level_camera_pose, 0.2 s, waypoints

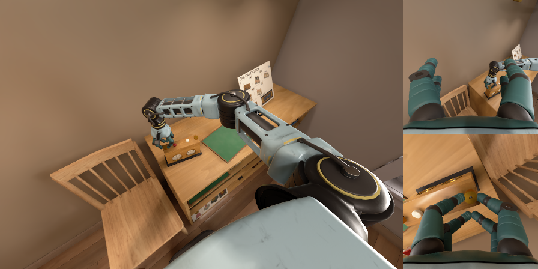R -185 543 418, 0 100 0, -100 0 -7, 18, tips 18 -17 131, 19 17 131, -19 8 128, -19 -5 127. L -375 112 132, 7 14 99, 100 1 -7, 112, tips 19 66 131, 19 -66 131, -19 -66 131, -19 66 131. Base. Head -33 48. Camera 673, 0 75 66, 100 0 0
R454636354500600500400500493018t500500500i500500500m500500500r500500500 L406528283507514599600501493112t500500500i500500500m500500500r500500500 B500500500 E500500

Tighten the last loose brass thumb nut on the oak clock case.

R454636355500600500400500491004t500502500i500496499m500499500r500501500
